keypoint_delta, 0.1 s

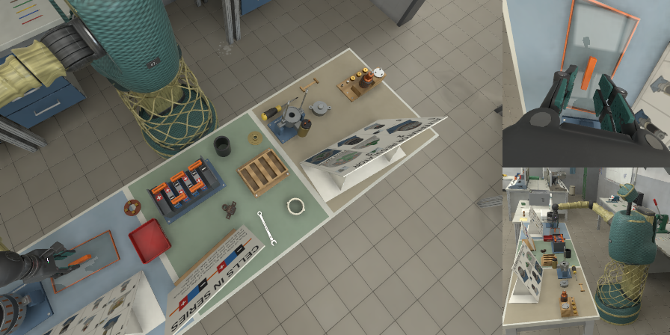R -622 880 -62, 0 100 0, 48 0 -88, 40. Base. Camera 960, 1 95 30, 100 -1 0

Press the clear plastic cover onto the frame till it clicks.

R503509499500500497496500505 B500500500
